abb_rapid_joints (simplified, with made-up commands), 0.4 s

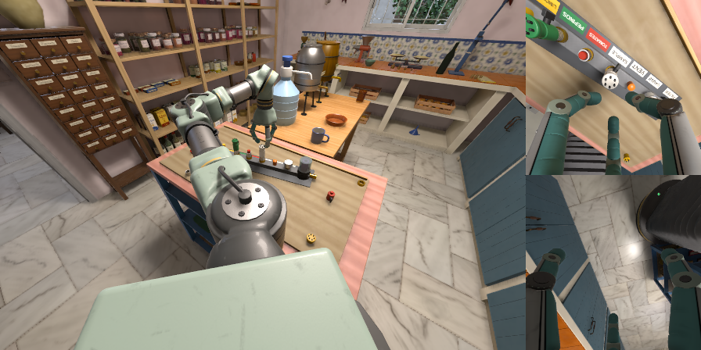R joints 109 69 -86 112 -127 137 84, 396 -381 268, 0 0 -100, 0 100 0, 142, tips 0 -82 147, 71 41 147, -71 41 147. L joints 92 113 -82 86 -135 124 -37, 160 719 172, 0 1 -100, 84 55 1, 40, tips 0 28 147, 24 -15 146, -24 -14 146. Torso joints 358. Base. Head 80 43. Camera 37 83 578, 13 72 -68, 98 -18 0
T_ROB_R: MoveAbsJ [109.0,69.3,-86.4,112.0,-126.7,136.6,83.7], v10, fine, tool0;
T_ROB_R: g_MoveTo 142.1;
T_ROB_R: Set_thumb [0.0,-81.8,146.7];
T_ROB_R: Set_index [70.7,40.8,146.7];
T_ROB_R: Set_middle [-70.7,40.8,146.7];
T_ROB_L: MoveAbsJ [91.9,112.6,-81.8,85.8,-134.9,123.6,-36.9], v10, fine, tool0;
T_ROB_L: g_MoveTo 40.4;
T_ROB_L: Set_thumb [0.0,28.4,146.7];
T_ROB_L: Set_index [24.1,-14.6,146.2];
T_ROB_L: Set_middle [-24.4,-13.8,146.4];
Set_torso [358.3];
Set_base [0.0,0.0,0.0];
Set_head [79.7,42.9];

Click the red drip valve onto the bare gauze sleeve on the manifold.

T_ROB_R: MoveAbsJ [109.6,69.2,-86.5,111.8,-126.8,137.1,83.3], v10, fine, tool0;
T_ROB_L: MoveAbsJ [92.1,105.9,-84.7,99.1,-130.5,120.1,-44.8], v300, fine, tool0;
T_ROB_L: Set_thumb [0.0,28.5,146.7];
T_ROB_L: Set_index [24.2,-14.7,146.1];
T_ROB_L: Set_middle [-24.8,-13.9,146.4];
Set_torso [355.3];
Set_base [0.0,0.1,0.0];
